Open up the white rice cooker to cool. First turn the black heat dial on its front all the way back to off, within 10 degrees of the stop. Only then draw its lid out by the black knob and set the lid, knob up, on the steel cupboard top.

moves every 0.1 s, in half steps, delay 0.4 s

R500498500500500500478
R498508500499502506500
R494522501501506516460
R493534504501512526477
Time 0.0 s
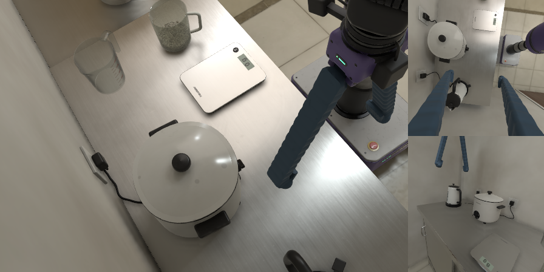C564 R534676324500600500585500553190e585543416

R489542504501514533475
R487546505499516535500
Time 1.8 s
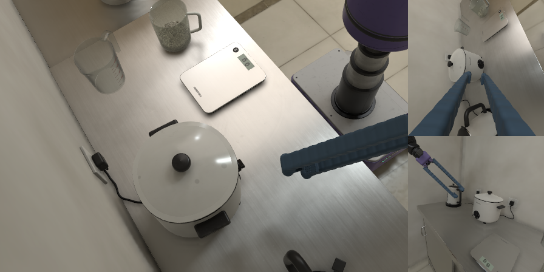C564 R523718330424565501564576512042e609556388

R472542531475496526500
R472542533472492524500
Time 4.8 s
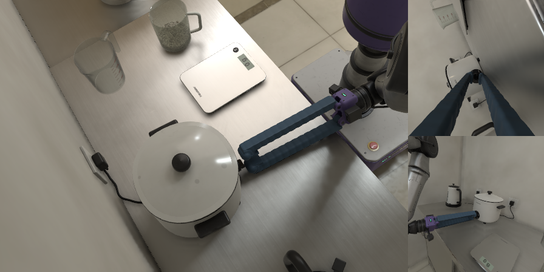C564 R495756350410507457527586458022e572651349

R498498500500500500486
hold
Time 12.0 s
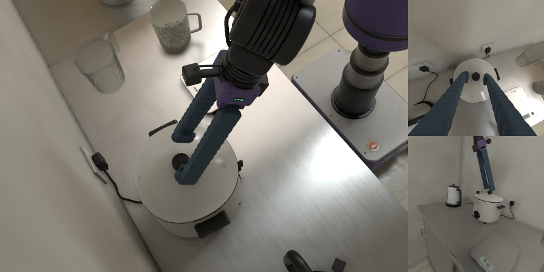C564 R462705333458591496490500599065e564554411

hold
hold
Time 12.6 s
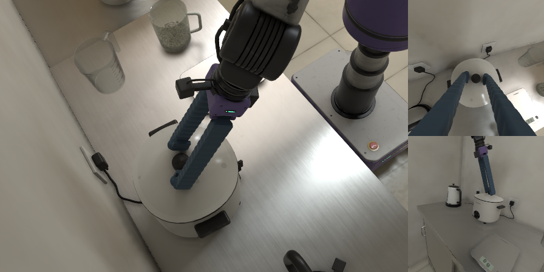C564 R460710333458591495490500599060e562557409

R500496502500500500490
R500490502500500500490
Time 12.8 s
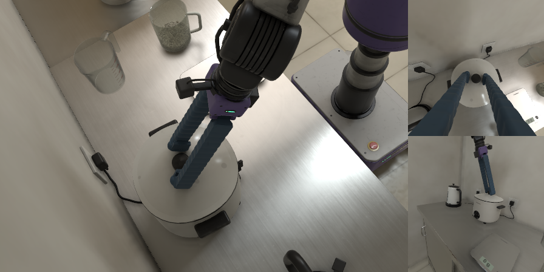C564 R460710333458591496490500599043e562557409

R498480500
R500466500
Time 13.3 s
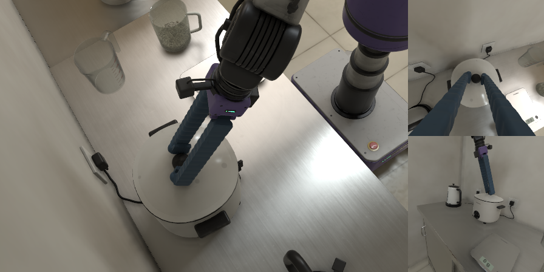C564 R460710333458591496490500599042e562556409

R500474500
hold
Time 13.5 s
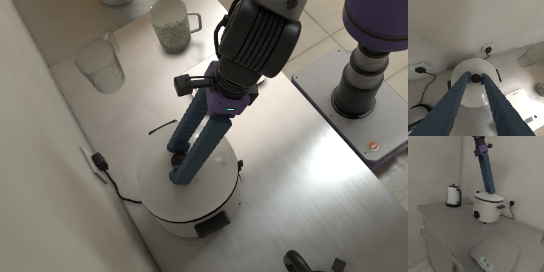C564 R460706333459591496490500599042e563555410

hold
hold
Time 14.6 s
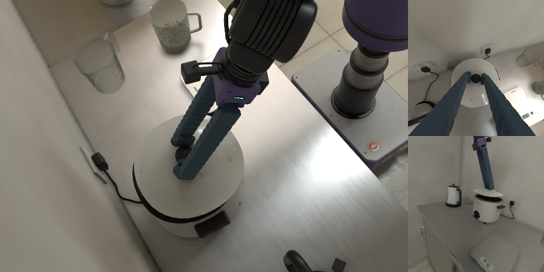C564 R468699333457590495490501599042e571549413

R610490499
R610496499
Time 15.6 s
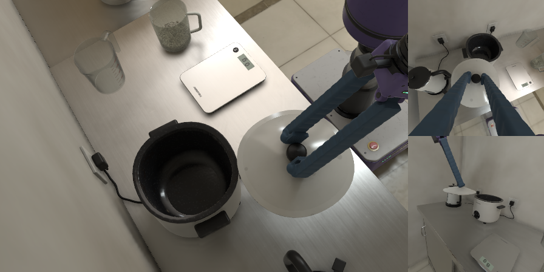C564 R526703331456590496490500599042e600540413

R500604502
R497600503
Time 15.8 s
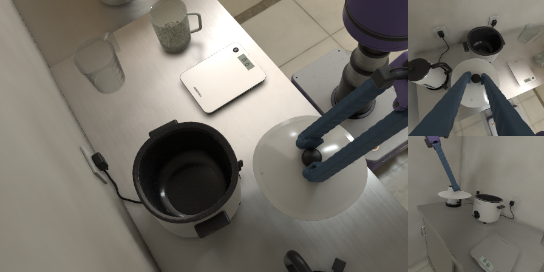C564 R532713331457590496490500599042e600544407

R497594503
R498578502
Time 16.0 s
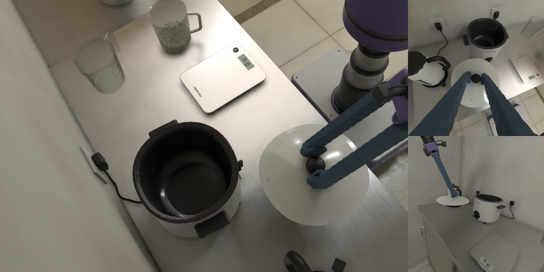C564 R533725331457590496490499600042e598549400

R498560502
R499540504
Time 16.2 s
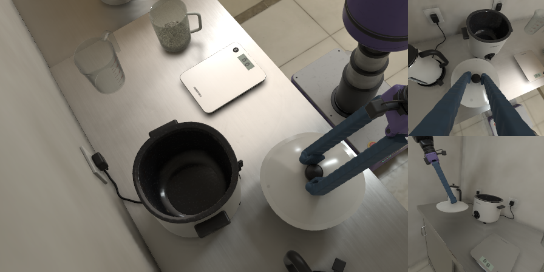C564 R533734331457590496490499599042e596552397

R499522504
R500506502
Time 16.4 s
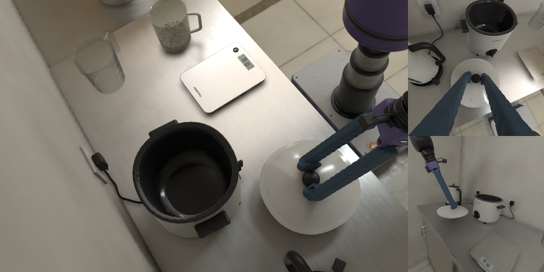C564 R533748331457590496490499599042e593560388

hold
hold
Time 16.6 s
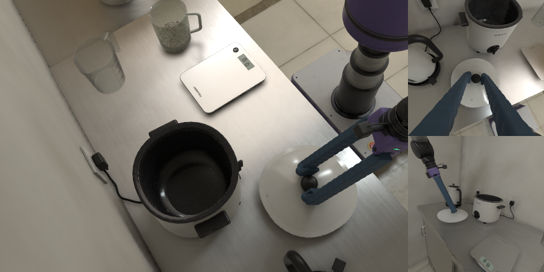C564 R533753331458590496490499599042e592562386

hold
hold
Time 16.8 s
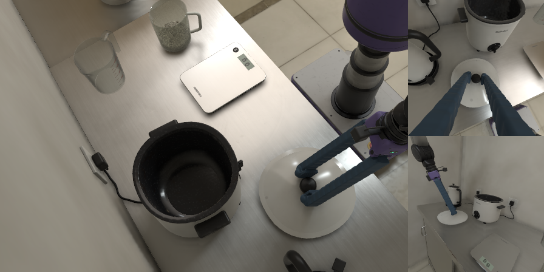C564 R532756331458590496490500599042e592564384

hold
hold
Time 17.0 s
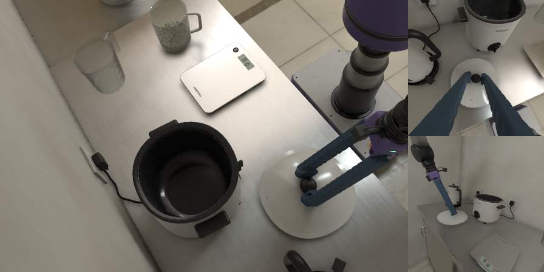C564 R533756331458591496490500599042e592564384

R498498502
hold
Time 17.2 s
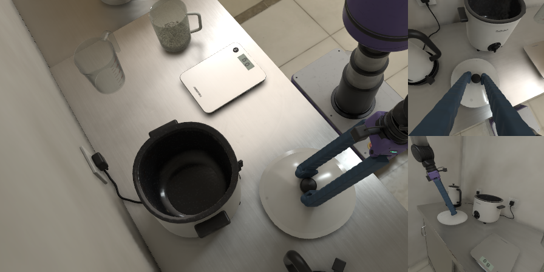C564 R533756331458591496490500599042e592564384

hold
hold
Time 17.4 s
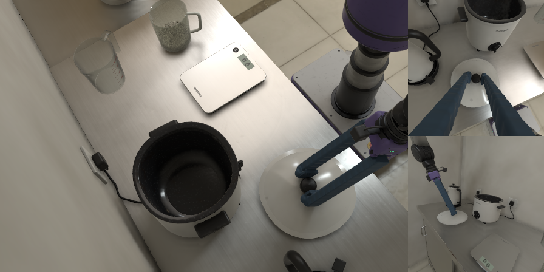C564 R533756331458591496490500599042e592564384

R498500500500500498528
hold
R498498502500500500500
hold
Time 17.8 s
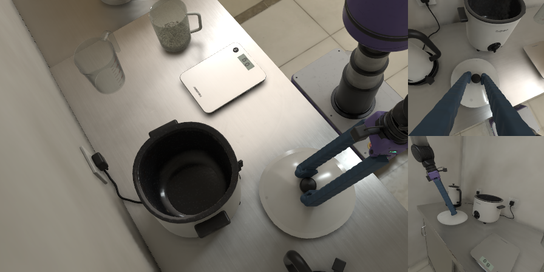C564 R532756331458590496490500599042e592564384

R505486503500500500510
R513466501
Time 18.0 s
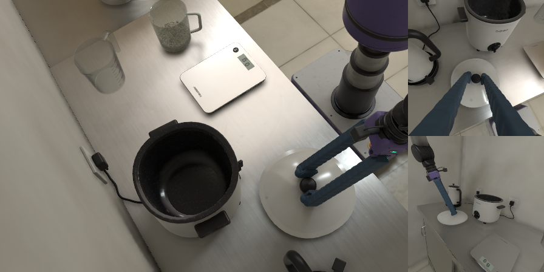C564 R532756331458591496490500599056e591565384

R521442504500500500510
R528424504
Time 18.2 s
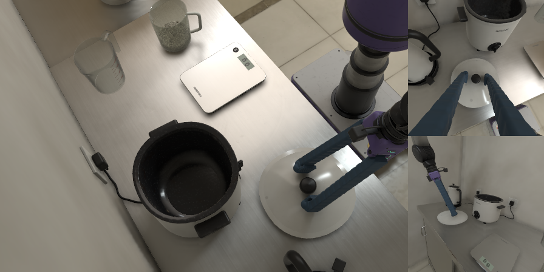C564 R532756331458591496490500599070e591564384

R529416504500500500510
R528414504502500500500
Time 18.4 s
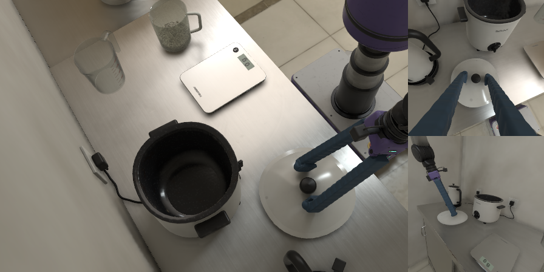C564 R533755331458591496490500599080e593562386

R525420503502500500510
R519430502
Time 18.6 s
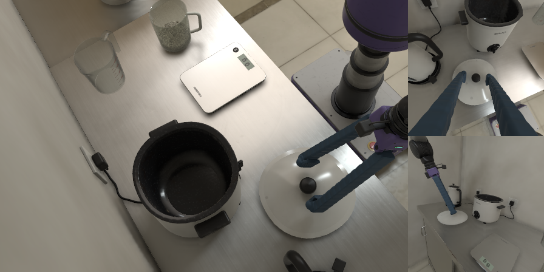C564 R536748331458591495490500599090e596557391

R513450503
hold
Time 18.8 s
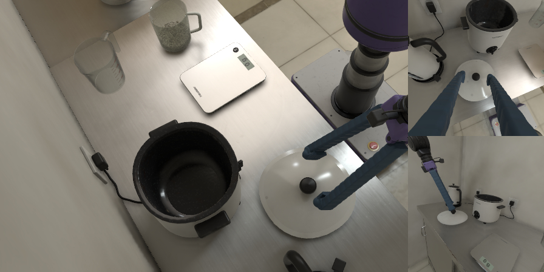C564 R539739332458590495489501599100e599551397

hold
hold
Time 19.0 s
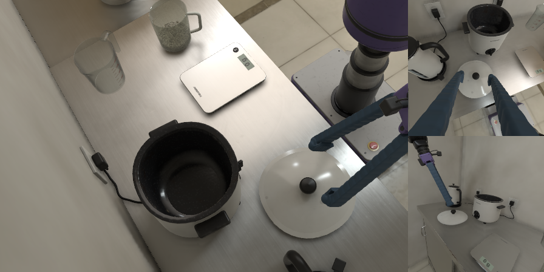C564 R542731332458590495489501599110e602547401

hold
hold
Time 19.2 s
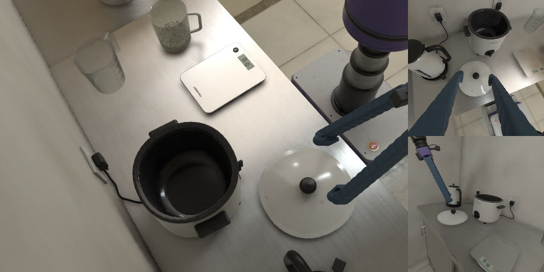C564 R543726332458591495489500599110e603546403

R498496500
R500494500
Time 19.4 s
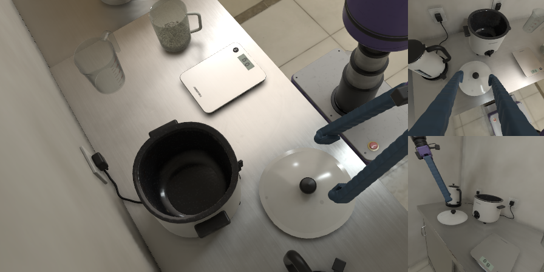C564 R543726332458591496489500599110e603546403

R500494500
hold
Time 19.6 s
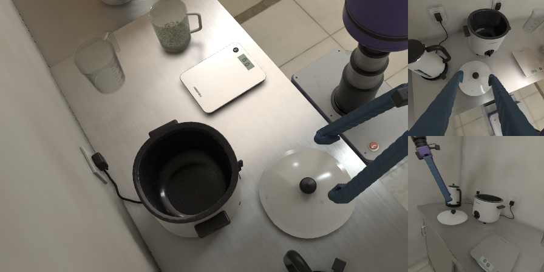C564 R543726332458591496489500599110e603546403

hold
hold
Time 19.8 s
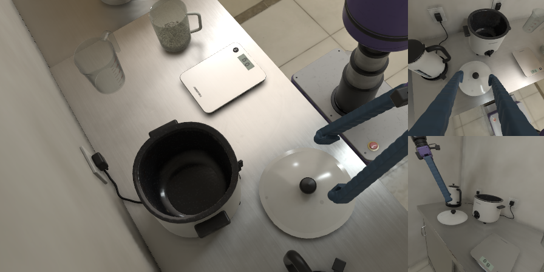C564 R543726332458591496489500599110e603546403

hold
hold
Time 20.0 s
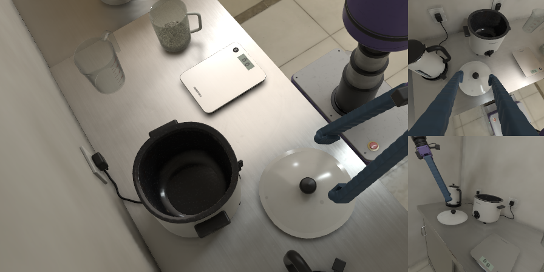C564 R543726332458591496489500599110e603546403

hold
hold
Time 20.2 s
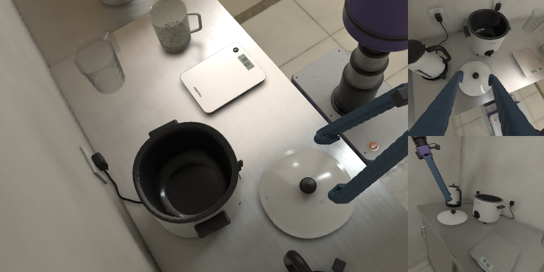C564 R543726332458591496489500599110e603546403

hold
hold
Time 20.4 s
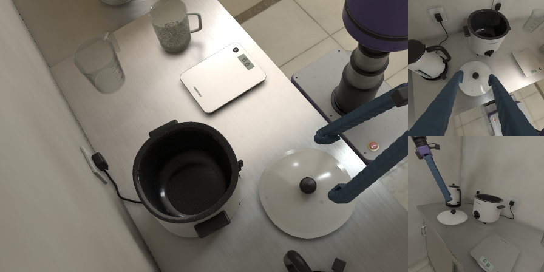C564 R543726332458591496489500599110e603546403

hold
hold
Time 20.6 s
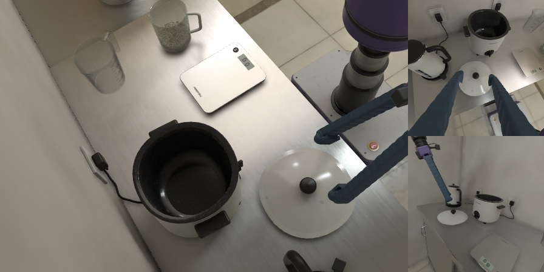C564 R543726332458591496489500599110e603546403

done
